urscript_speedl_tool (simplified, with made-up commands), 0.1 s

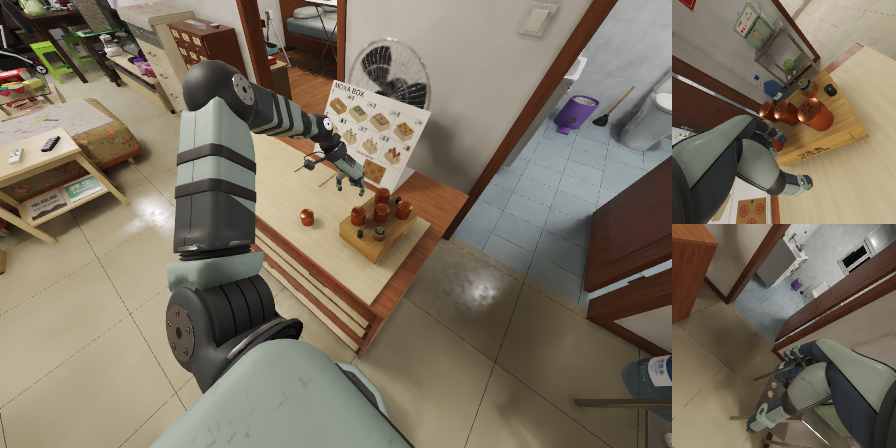R 535 329 -174, 1 100 0, 71 -1 70, 81, tips 13 -10 103, 18 89 104, 3 90 105, -11 90 102. L 45 479 503, 0 100 1, -94 0 35, 36, tips 13 -6 104, 13 -73 105, 5 -36 62, -8 -34 55. Base. Head 43 52. Camera 617, 0 79 62, 100 0 0

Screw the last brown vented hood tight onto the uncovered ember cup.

right: speedl(in_tool([0.000, 0.000, 0.000, 0.00, 0.00, 0.00]), a=5)
right: rq_move(0)
right: set_thumb([0.000, 0.000, 0.000])
right: set_index([0.000, 0.000, 0.000])
right: set_middle([0.000, 0.000, 0.000])
right: set_ring([0.000, 0.000, 0.000])
left: speedl(in_tool([0.068, 0.190, 0.087, -0.02, -0.04, -1.12]), a=5)
left: rq_move(141)
left: set_thumb([0.000, 0.000, 0.000])
left: set_index([0.000, 0.000, 0.000])
left: set_middle([0.000, 0.000, 0.000])
left: set_ring([0.000, 0.000, 0.000])
set_base([0.000, 0.000, 0.00])
set_head([0.00, 0.00])
